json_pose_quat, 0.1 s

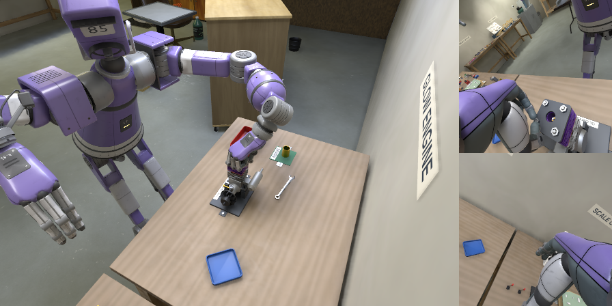R 447 -382 385, 0 0 -100, 100 0 0, 96, tips 15 -12 123, 21 106 124, 4 106 125, -13 107 122. L 515 90 157, 0 1 -100, 46 89 1, 0, tips 18 -35 106, 19 -56 107, 6 -44 72, -10 -40 63. Base. Camera 876 -425 796, -46 58 -68, 79 61 -1
{"right": {"position": [0.447, -0.382, 0.385], "rotation": [0.000, 0.707, 0.707, 0.001], "gripper": 0.096, "thumb": [0.015, -0.012, 0.123], "index": [0.021, 0.106, 0.124], "middle": [0.004, 0.106, 0.125], "ring": [-0.013, 0.107, 0.122]}, "left": {"position": [0.515, 0.090, 0.157], "rotation": [0.000, -0.239, -0.971, -0.007], "gripper": 0.000, "thumb": [0.018, -0.035, 0.106], "index": [0.019, -0.056, 0.107], "middle": [0.006, -0.044, 0.072], "ring": [-0.010, -0.040, 0.063]}, "base": [0.000, 0.000, 0.000]}

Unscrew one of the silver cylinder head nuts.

{"right": {"position": [0.447, -0.381, 0.385], "rotation": [0.001, 0.707, 0.707, 0.000]}, "left": {"position": [0.516, 0.093, 0.157], "rotation": [0.002, 0.003, -1.000, -0.007], "thumb": [0.019, -0.044, 0.102], "index": [0.021, -0.047, 0.102], "middle": [0.006, -0.044, 0.069], "ring": [-0.010, -0.040, 0.060]}}
